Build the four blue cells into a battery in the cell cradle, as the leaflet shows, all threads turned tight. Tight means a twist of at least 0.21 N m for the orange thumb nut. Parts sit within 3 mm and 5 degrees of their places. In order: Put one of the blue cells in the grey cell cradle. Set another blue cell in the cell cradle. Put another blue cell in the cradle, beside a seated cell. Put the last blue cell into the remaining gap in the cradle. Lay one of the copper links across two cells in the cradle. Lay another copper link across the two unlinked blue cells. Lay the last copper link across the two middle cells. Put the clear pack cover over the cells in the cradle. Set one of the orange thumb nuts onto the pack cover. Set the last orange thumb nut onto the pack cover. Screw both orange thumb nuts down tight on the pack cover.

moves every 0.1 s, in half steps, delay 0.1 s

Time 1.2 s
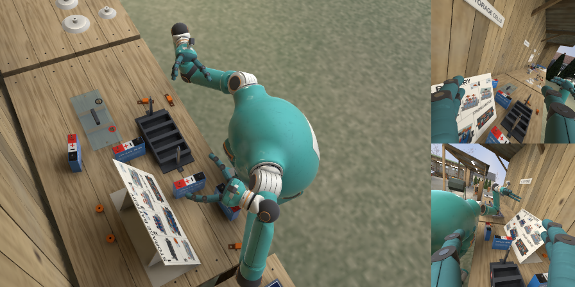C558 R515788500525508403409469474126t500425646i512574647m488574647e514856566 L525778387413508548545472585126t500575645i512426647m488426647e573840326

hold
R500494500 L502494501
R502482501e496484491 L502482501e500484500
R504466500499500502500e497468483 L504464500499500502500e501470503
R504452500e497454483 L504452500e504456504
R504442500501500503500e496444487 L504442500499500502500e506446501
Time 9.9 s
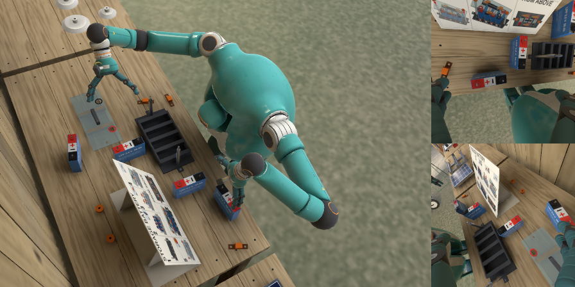C558 R441797474524574438405532502126t500407634i512591635m488591635e457802558 L550812400482596520458474587126t500592634i512409635m488409635e624785362

R474530481518522501500 L515552506501496469500e480444498
R471528482516524500500e497496489 L513550505500496470500e463490489
R468532480516528500500e497496480 L511550504500496470500e446542477
R467528477517528502500 L511550504498496470500
R462540474519534503500 L513554505498498470500e445554484
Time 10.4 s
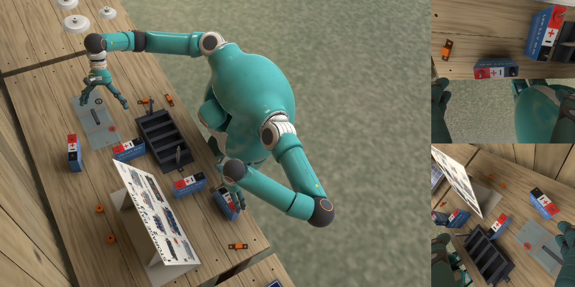C558 R433804469510584446409530529126t500407634i512591635m488591635e456799553 L554826401510597521449487585126t500592634i512409635m488409635e617779360

R453550470520542504500 L512558507498498470500e449548488
R446554466519550506500 L511552506499498477500e464542494
R444560465521552507500 L505540503500498487500
R444556465517554511500 L504522500
R443556462515554515500 L502510501
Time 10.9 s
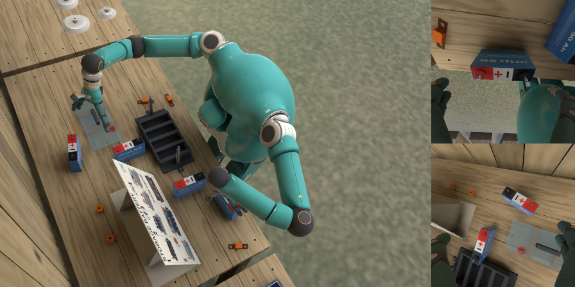C558 R420818461489592463428518567126t500407634i512591635m488591635e455798543 L557839402531593520446500584126t500592634i512409635m488409635e606791357

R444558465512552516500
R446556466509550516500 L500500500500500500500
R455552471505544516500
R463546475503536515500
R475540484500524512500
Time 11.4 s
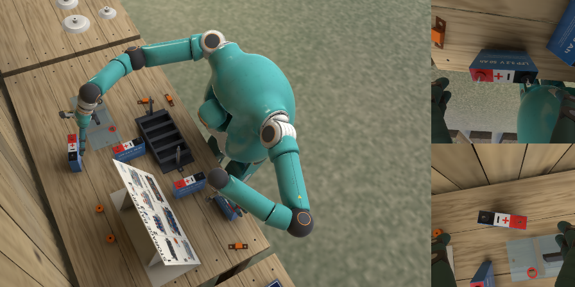C558 R405833452464592484465502594126t500407634i512591635m488591635e456799527 L558840402532593520446500584126t500592634i512409635m488409635e606792357

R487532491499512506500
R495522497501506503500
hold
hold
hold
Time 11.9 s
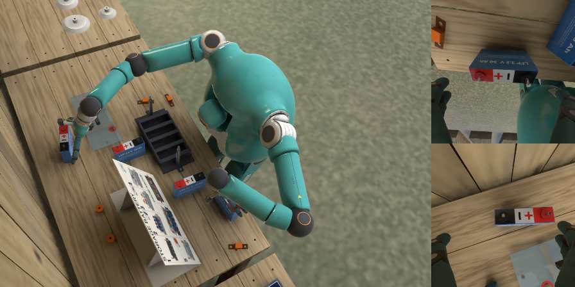C558 R401840450457590490477500597126t500407634i512591635m488591635e458801522 L558840402532593520446500584126t500592634i512409635m488409635e606792357

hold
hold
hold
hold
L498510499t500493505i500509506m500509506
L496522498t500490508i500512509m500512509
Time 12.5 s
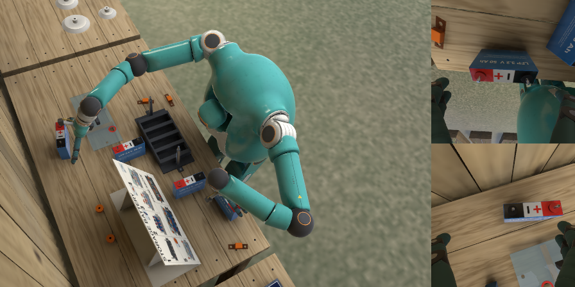C558 R401840450457590490477500597126t500407634i512591635m488591635e458801522 L558840402531593520446500584126t500592634i512409635m488409635e606792357

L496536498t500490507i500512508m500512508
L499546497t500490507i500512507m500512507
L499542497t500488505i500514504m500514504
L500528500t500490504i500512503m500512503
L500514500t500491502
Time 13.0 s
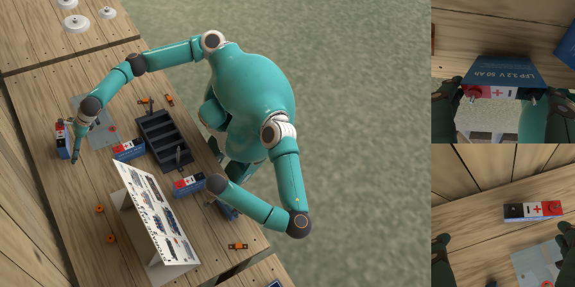C558 R401840450457590490477500597126t500407634i512591635m488591635e458801522 L557850402532593521446500584126t500576644i512428646m488428646e606797358

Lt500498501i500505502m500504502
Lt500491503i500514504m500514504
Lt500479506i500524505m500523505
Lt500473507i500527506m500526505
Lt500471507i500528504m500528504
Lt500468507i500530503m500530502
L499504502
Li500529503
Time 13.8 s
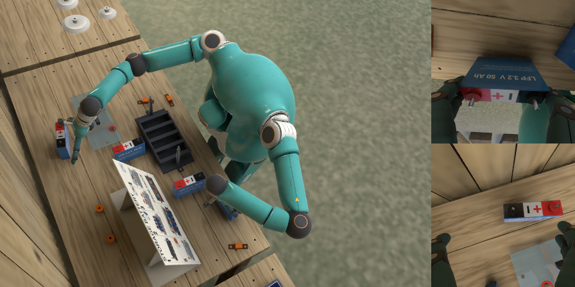C558 R401840450457590490477500597126t500407634i512591635m488591635e458801522 L557851402532593520446500584125t500574645i512432646m488432646e606797358

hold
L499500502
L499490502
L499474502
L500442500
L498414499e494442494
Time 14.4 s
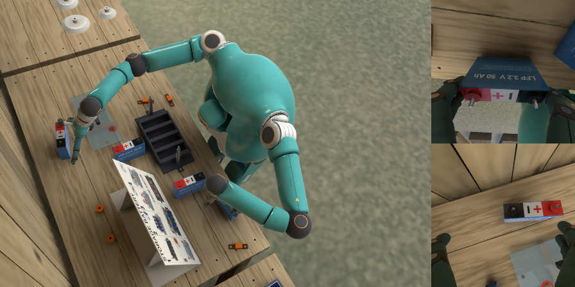C558 R401840450457590490477500597126t500407634i512591635m488591635e457801522 L557849402531593521446500584125t500574645i512432646m488432646e606797358

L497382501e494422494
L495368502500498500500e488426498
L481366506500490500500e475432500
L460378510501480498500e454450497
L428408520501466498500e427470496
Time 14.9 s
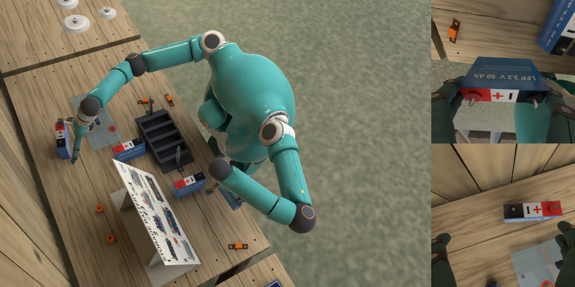C558 R401840450457590490477500597126t500407634i512591635m488591635e457801522 L555821402530593521443500582125t500574645i512432646m488432646e603779357

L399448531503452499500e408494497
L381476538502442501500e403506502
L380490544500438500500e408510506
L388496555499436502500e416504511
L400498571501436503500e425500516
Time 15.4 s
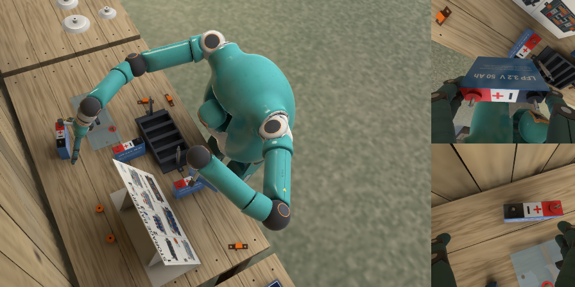C558 R401840450457590490477500597126t500407634i512591635m488591635e457801522 L529808411519593532413501550125t500574645i512432646m488432646e580777357

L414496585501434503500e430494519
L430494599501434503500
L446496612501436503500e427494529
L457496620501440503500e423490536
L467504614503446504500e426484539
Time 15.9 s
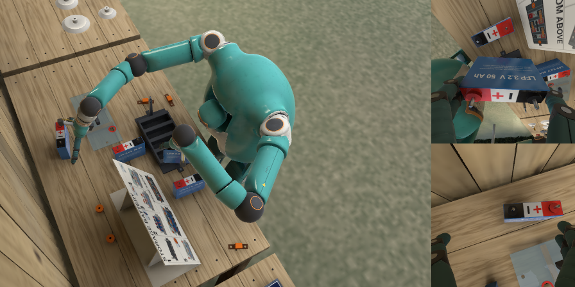C558 R401840450457590490477500597126t500407634i512591635m488591635e457801522 L508808434498593536400501492125t500574645i512432646m488432646e560776363

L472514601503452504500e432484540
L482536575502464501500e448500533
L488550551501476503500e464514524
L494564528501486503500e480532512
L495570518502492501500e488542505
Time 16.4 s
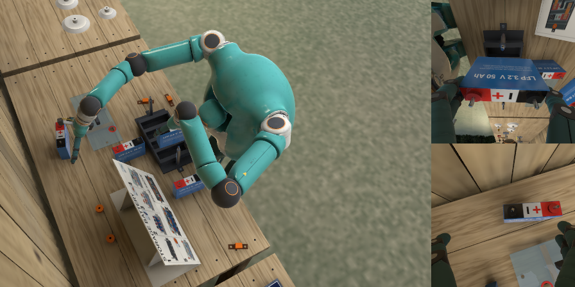C558 R401840450457590490477500597126t500407634i512591635m488591635e457801522 L501816458484593532411500455125t500574645i512432646m488432646e543775373

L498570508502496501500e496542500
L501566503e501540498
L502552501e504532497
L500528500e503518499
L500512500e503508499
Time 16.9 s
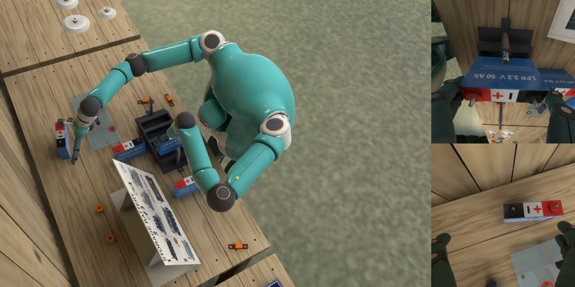C558 R401840450457590490477500597126t500407634i512591635m488591635e457801522 L500835460482593533413501451125t500574645i512432646m488432646e542786374

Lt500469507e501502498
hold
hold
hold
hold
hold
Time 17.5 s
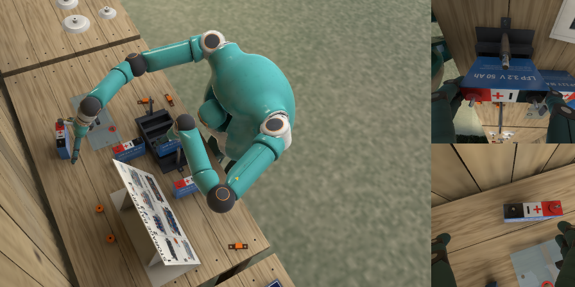C558 R401840450457590490477500597126t500407634i512591635m488591635e457801522 L500837460482593533413500451125t500575645i512432646m488432646e542787374

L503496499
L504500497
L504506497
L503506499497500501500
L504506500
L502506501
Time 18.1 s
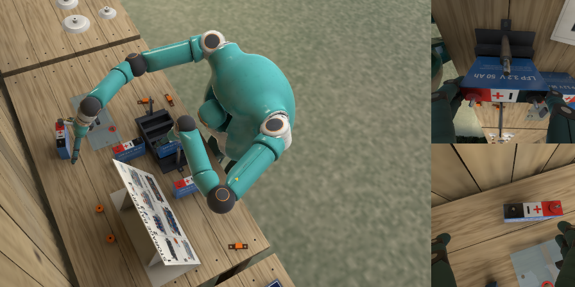C558 R401840450457590490477500597126t500407634i512591635m488591635e457801522 L500840460482593532413500451125t500575645i512432646m488432646e542788373

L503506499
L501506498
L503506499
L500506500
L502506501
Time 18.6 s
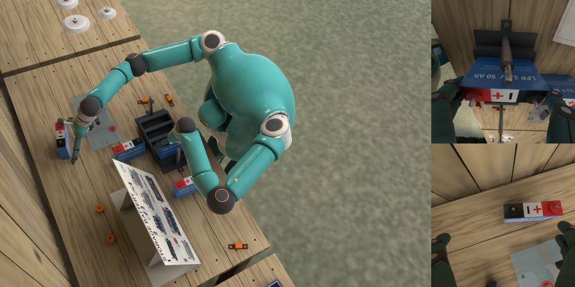C558 R401840450457590490477500597126t500407634i512591635m488591635e457801522 L501843460482593532413500451125t500575645i512432646m488432646e542790373

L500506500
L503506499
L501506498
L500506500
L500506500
